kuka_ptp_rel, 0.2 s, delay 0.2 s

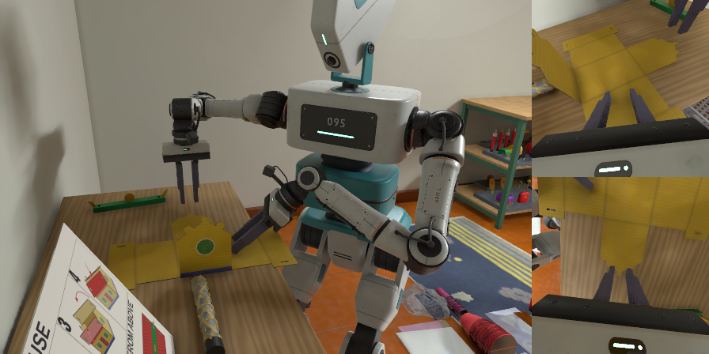R joints 128 102 -119 134 -88 97 -13, 286 -382 65, 5 6 -100, 74 -68 0, 27. L joints 48 10 -75 119 -151 75 34, 358 -165 19, 35 -62 -70, -87 -49 0, 44. Torso joints 256. Base. Camera 1148 394 579, -80 -48 -36, -52 86 1

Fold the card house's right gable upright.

R: PTP_REL {A1 -4.49, A2 -0.54, A3 2.00, A4 -0.15, A5 -1.14, A6 -1.53, A7 0.03}
L: PTP_REL {A1 -0.07, A2 -0.01, A3 -0.08, A4 -0.03, A5 -0.13, A6 -0.05, A7 0.01}
